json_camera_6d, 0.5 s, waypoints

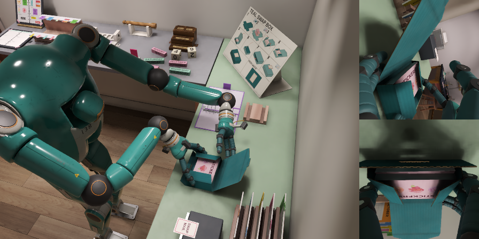R 69 177 1141, 62 66 43, 29 -70 65, 126, tips 0 -77 144, 12 69 148, -12 65 148. L 168 133 1098, -10 89 -45, -45 -45 -78, 106, tips 0 61 146, 12 -60 147, -12 -64 147. Base. Camera 989, -5 -68 -73
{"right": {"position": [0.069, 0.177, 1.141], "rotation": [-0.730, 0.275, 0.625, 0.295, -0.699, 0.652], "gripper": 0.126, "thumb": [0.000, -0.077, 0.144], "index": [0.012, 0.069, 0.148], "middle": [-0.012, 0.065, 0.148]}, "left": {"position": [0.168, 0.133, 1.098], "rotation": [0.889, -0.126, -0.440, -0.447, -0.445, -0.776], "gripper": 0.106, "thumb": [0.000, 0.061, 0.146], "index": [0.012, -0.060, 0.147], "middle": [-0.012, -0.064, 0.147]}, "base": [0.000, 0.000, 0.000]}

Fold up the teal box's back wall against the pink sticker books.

{"right": {"position": [0.065, 0.180, 1.148], "rotation": [-0.737, 0.271, 0.619, 0.287, -0.703, 0.650], "gripper": 0.112, "thumb": [0.000, -0.052, 0.150], "index": [0.012, 0.052, 0.151], "middle": [-0.012, 0.051, 0.151]}, "left": {"position": [0.187, 0.128, 1.093], "rotation": [0.979, -0.081, -0.185, -0.201, -0.470, -0.859], "gripper": 0.126, "thumb": [0.000, 0.071, 0.146], "index": [0.012, -0.070, 0.147], "middle": [-0.012, -0.074, 0.147]}, "base": [0.000, 0.000, 0.000]}
